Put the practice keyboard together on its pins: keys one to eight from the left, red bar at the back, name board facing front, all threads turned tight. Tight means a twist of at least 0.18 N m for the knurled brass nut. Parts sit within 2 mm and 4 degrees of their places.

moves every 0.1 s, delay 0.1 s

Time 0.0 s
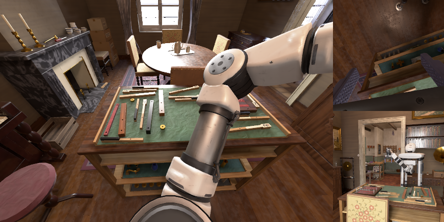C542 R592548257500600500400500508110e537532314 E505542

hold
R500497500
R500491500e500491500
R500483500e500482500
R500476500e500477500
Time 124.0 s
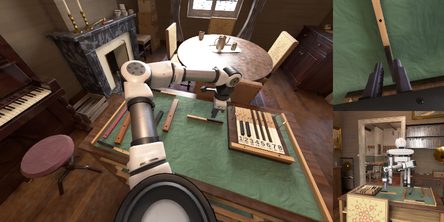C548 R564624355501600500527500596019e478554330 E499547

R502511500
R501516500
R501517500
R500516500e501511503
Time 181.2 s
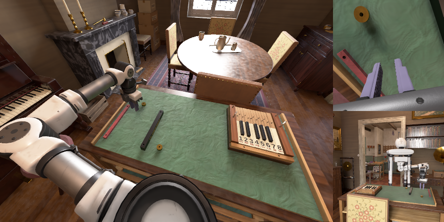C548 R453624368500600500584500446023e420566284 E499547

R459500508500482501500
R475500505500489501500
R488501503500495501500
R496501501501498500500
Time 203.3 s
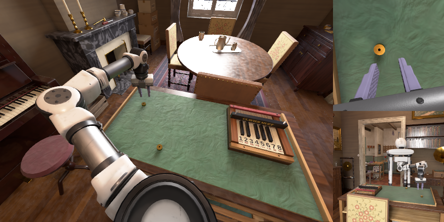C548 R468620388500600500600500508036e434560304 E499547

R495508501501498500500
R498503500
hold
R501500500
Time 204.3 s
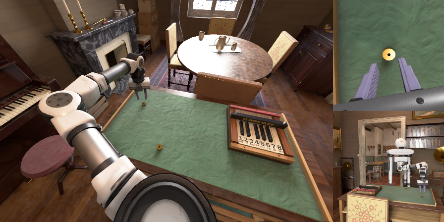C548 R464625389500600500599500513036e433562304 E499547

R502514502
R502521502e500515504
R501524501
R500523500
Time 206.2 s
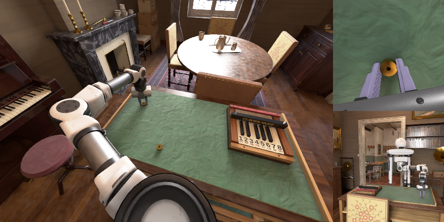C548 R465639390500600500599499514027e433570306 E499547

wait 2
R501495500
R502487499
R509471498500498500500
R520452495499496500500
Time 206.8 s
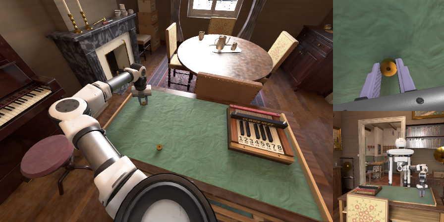C548 R465636390500600501599500514026e433569305 E499547

R534445491499493501500
R547453486500491501500
R556469484500489500500
R560486483500488499500
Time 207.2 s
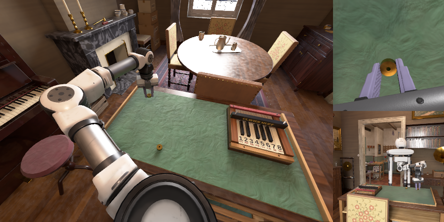C548 R479616386499600500597500523026e437557306 E499547

R562497482500487499500
R561500482500487500500
R561500483500487500500
R561500483499488500500
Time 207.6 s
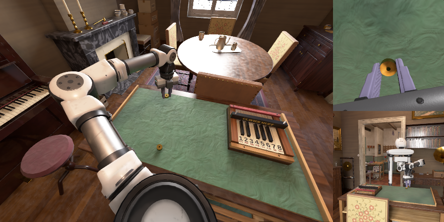C548 R505613378500600500591500541026e444551311 E499547

R561500482499488500500
R562500482500487500500
R562500482501487499500e533505521
R561500483500487499500e535511522
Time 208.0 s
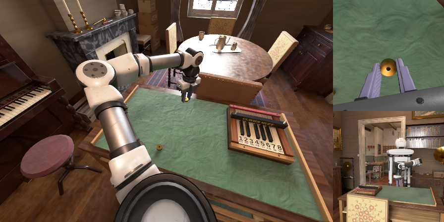C548 R531613371499600499582501557026e458548319 E499547

R561500483500488500500e540506520
R562499483500488500500
R562499482500487500500
R561500482500487500500
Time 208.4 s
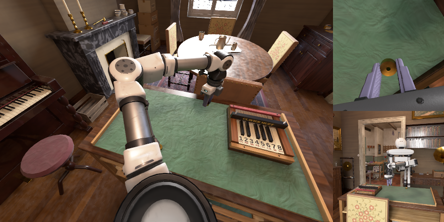C548 R558613363500600499570501571026e475550328 E499547

R561500482501488500500
R561500483501488499500
R562500483500487499500
R561500483500487500500
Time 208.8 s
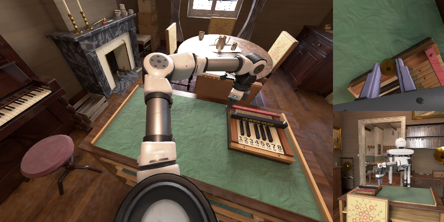C548 R584613355500600500556501583026e497549332 E499547

R561500482501488500500
R561500482501488499500
R562500482500487499500
R562500483500487500500
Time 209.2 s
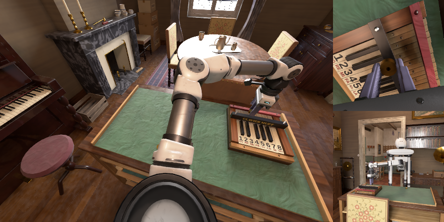C548 R610613348500600499540501592026e522551330 E499547

R560499483501488500500
R556500484501489499500
R546499487501491499500
R533500492501493500500
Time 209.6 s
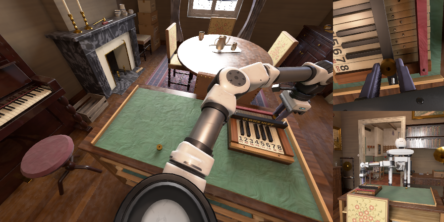C548 R636613340500600499522501598026e548556320 E499547

R519500496
R508501498500499499500
hold
R500501501
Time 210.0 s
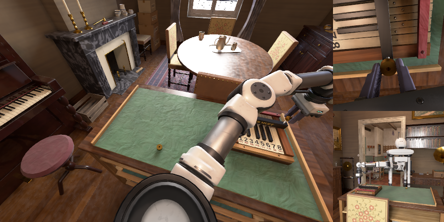C548 R646613338500600499516501599026e559559313 E499547

hold
R500500500
hold
hold
hold
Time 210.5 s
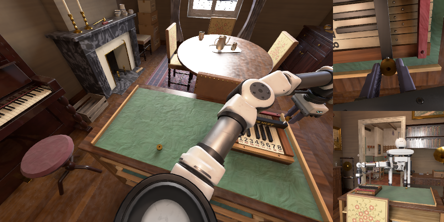C548 R646613338501600499516501599026e559559313 E499547

R499500500
hold
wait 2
R500501500
R499502499
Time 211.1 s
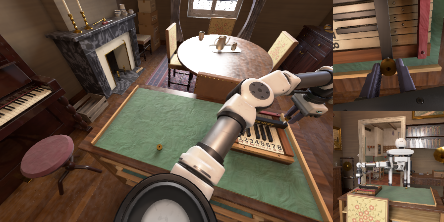C548 R645613338501600499516501599026e558559313 E499547

R499505499
R499507500
R500508500
R500507500
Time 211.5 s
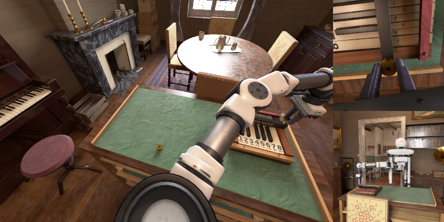C548 R645615338501600499516501599026e558559314 E499547

R500506500
R500505500
R500503500
hold
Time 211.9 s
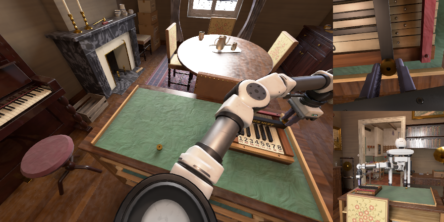C548 R645618338501600499516501599026e558560314 E499547

hold
R500503500500524500500
R500503500500549500500
R500502500500559500500
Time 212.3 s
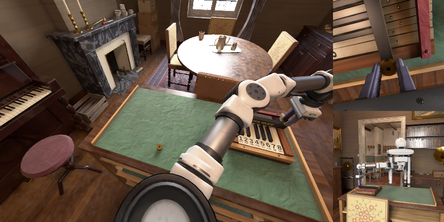C548 R645618338501600499538501592026e558561314 E499547

R500502500500559500500
R500502500500560500500
R500502500500560500500
R500502500500560500500
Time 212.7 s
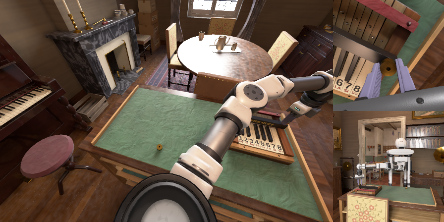C548 R645618338501600499595500531026e558562315 E499547

R500502500500560500500
R500502500500560500500
R500502500500560500500
R500502500499560500500
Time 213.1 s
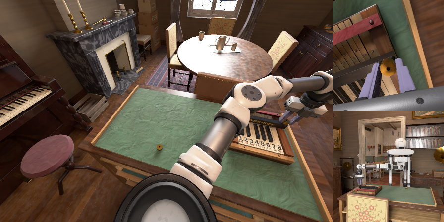C548 R645618338500600499585499447026e558563315 E499547

R500502500499561500500
R500502500500561500500
R501502500500560500500
R501502500499560500500
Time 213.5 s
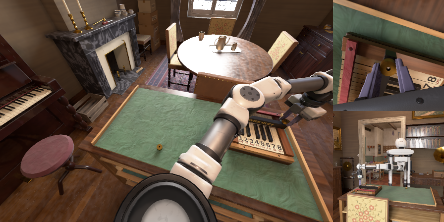C548 R645618338500600499513499401026e558565315 E499547

R501502500499560500500
R500502500500560500500
R500502500500560500500
R501502499499560500500
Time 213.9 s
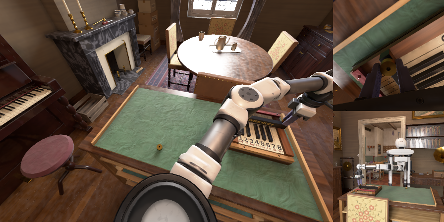C548 R645618338500600499432500426026e558566316 E499547

R501502499499560500500
R500502499500560500500
R500502499500560500500
R500502499499560500500
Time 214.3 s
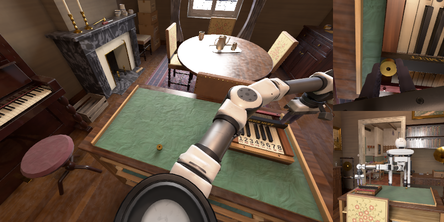C548 R645618338501600500400501504026e557566316 E499547

R500502499499560500500
R500502499500561501500
R500502499500557501510
R500502499500536500508
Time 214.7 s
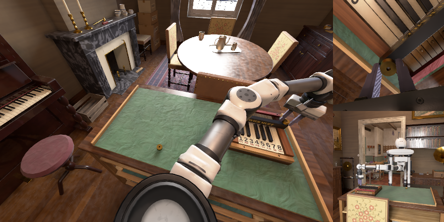C548 R645618338501600499439501579026e558567316 E499547

hold
hold
hold
hold
R500500500500476501500
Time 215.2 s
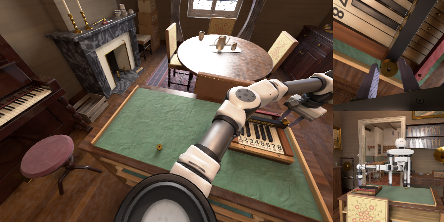C548 R645618337501600499457501590034e557568316 E499547

R500500500500451501500
R500500500500440500500
R500500500500439499500
R500500501500439500500
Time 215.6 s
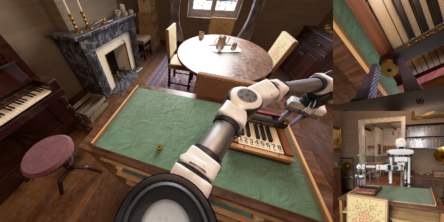C548 R645618337500600499410501543034e558567316 E499547

R500499501500440500500
R500499500500440500500
R500500499500439500500
R500500500500439500500
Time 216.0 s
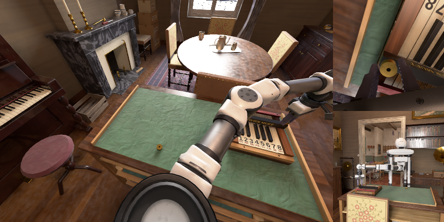C548 R645618338500600499410500457034e558566316 E499547

R500500500500439500500
R500500500500439500500
R500500500500440500500
R500500500500440500500
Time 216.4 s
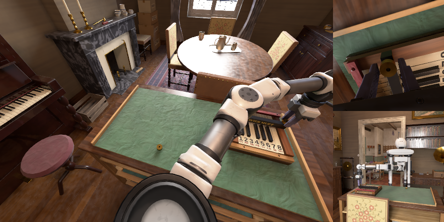C548 R645618338500600499478499403034e558566315 E499547

R500500500500439500500
R500501500500439500500
R500500500500439501500e502494497
R500500500500439501500
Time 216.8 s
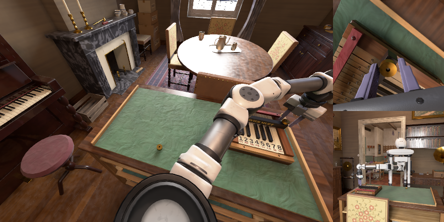C548 R645619337501600499562499422034e557565315 E499547

R500499500501440500500
R500501500501440500500
R500500500500439500500
R500500500500439500500
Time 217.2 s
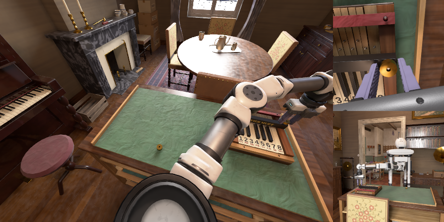C548 R645618337500600499600500499034e558563315 E499547

R500500500500444500485
R500500500500464500500
hold
hold
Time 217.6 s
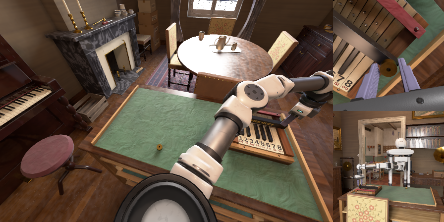C548 R645618338501600499580500560034e558562315 E499547

R500500500500500500500
hold
R500500500500504500500
R500500500500525500500
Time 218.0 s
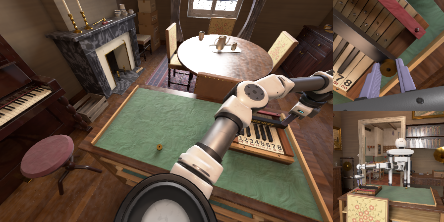C548 R645618338501600499580500560027e558562314 E499547

R500500500500547500490
R500500500500558500500
R500500500500561500500
R500500500500561500500
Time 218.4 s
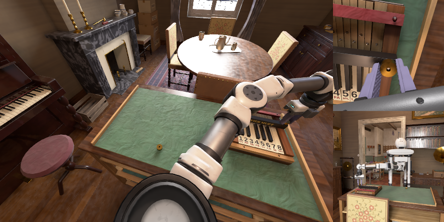C548 R645618338500600499600500496027e558563315 E499547

R500500500500561500500
R500500500500561500500
R500500500500561500500
R500500500500560500500
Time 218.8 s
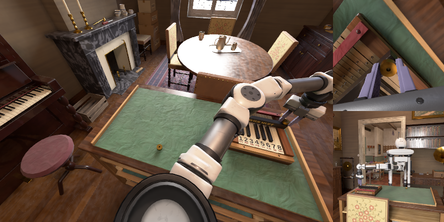C548 R645618338500600499559499420027e558564315 E499547

R500500500499560500500
R500500500499561500500
R500500500500561500500
R500500500500561500500
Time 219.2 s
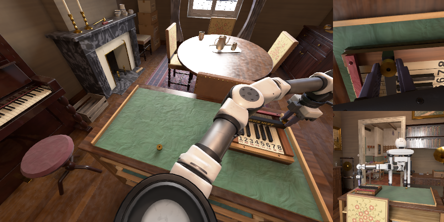C548 R645618338500600499475499403027e558565315 E499547

R500500500499561500500
R500500500499561500500
R500500499500560500500
R500500499500560500500
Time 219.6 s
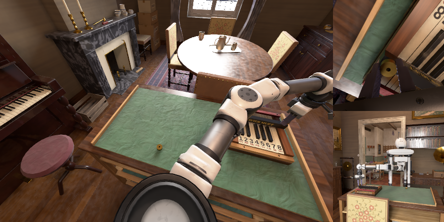C548 R645618338501600499409500459027e557566316 E499547

R500500499500561500500
R500500499500561500500
R500500499500561500500
R500500499500561500500
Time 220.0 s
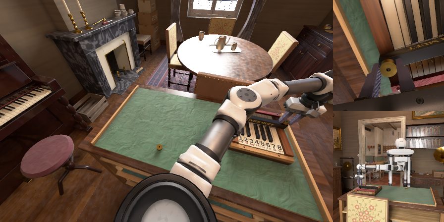C548 R645619338501600499411501546027e557567316 E499547

R500500499500557500510
R500500499500536500507
hold
R500500499500502500500
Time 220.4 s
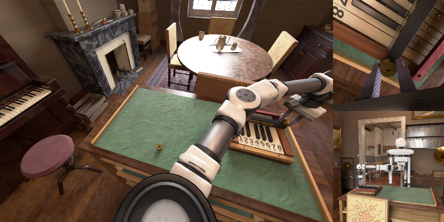C548 R645619338501600499457501590027e557567316 E499547

hold
R500500501
hold
hold
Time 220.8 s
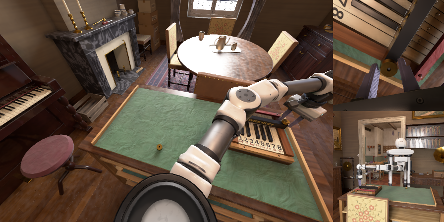C548 R645619338501600499458501591034e557567316 E499547

hold
R500500500500475500500
R500500500500450500500
R500500500500440500500
R500500500500440500500
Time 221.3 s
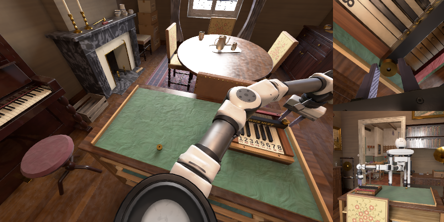C548 R645619338501600499429501570034e557567316 E499547

R500500500500440500500
R500500500500439500500
R500500500500439500500
R500500500500439500500
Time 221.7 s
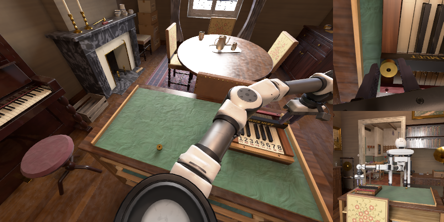C548 R645619338500600499401500489034e558567316 E499547

R500500500500439500500
R500500500500440500500
R500500500500440500500
R500500500500439500500
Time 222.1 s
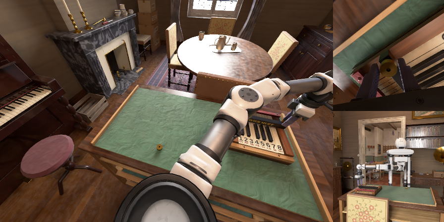C548 R645619338500600499447499415034e558566315 E499547

R500500500500439500500
R500500500500440500500
R500500500500440500500
R500500500500439500500
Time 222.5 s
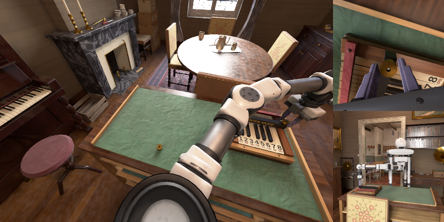C548 R645619338500600499533499405034e558565315 E499547

R500500500501439500500
R500500500501439501500
R500499500500439500500
R500499500500439500500
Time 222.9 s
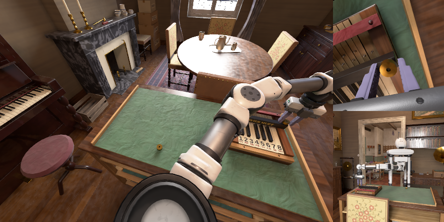C548 R645619338500600499594500466034e558564315 E499547

R500500500500440500500e500493498
R500501500500444500485
R500500500500464500500
hold
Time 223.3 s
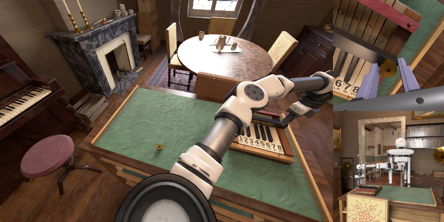C548 R645618338501600499586500550034e558562315 E499547

R500500500500498500500
hold
hold
R500500500500504500500
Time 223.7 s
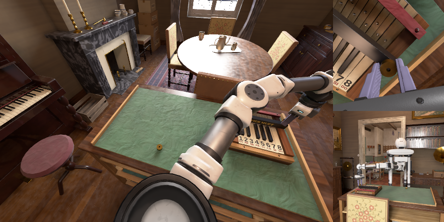C548 R645618338501600499580500560027e558562314 E499547

R500500500500525500491
R500500500500547500500
R500500500500558500500
R500500500500561500500
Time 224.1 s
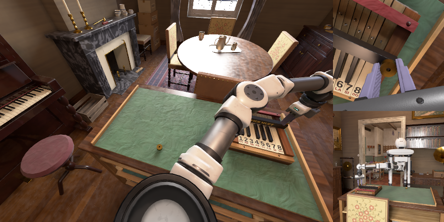C548 R645618338500600499596500529027e558562315 E499547

R500500500500561500500
R500500500500561500500
R500500500500561500500
R500500500500560500500
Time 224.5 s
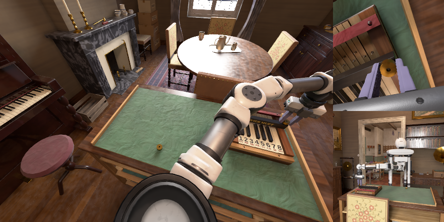C548 R645618338500600499583499444027e558564315 E499547

R500500500499560500500
R500500500499561500500
R500500500500561500500
R500500500500561500500
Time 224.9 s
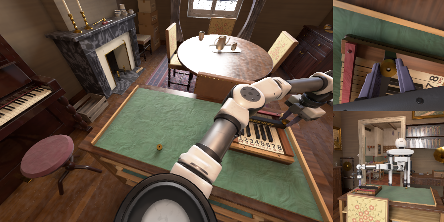C548 R645619338500600499508499400027e558565315 E499547

R500500500499561500500
R500500500499561500500
R500500500500560500500
R500500500500560500500
